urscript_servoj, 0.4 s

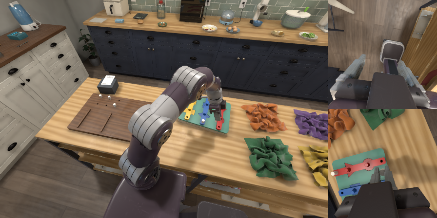R joints 120 25 37 68 -32 48 95, -256 -561 140, -39 10 -92, 24 97 0, 16. L joints 10 -2 18 128 0 36 -10, 315 231 187, 0 0 -100, 0 -100 0, 94. Torso joints 722. Base. Head -78 51. Camera -45 -76 752, 13 -61 -78, -98 -21 0
servoj([2.0966, 0.4376, 0.6496, 1.1795, -0.5505, 0.8302, 1.6509]) # right
rq_move(211) # right
servoj([0.1688, -0.0299, 0.3074, 2.2310, 0.0037, 0.6355, -0.1719]) # left
rq_move(0) # left
set_torso([0.722])
set_base([0.000, 0.000, 0.0000])
set_head([-1.3626, 0.8957])

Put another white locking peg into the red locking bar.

servoj([2.1484, 0.5682, 0.6295, 1.0748, -0.5719, 0.8370, 1.7090]) # right
rq_move(230) # right
servoj([0.1678, -0.0304, 0.3077, 2.2315, 0.0015, 0.6341, -0.1690]) # left
set_base([0.000, 0.000, 0.0001])
